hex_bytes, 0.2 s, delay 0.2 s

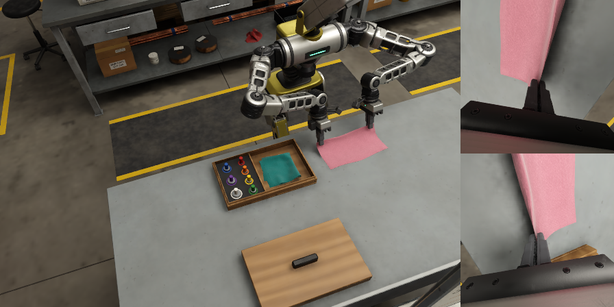R 300 1194 993, 12 94 -33, 32 -35 -88, 3. L 526 1192 1073, 12 94 -32, -32 34 88, 3. Base. Camera 1238, -6 78 62, 100 8 0

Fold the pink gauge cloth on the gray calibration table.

80178A81B7F07F97FEFFF7FA88B82682B8127FAFFF800800800
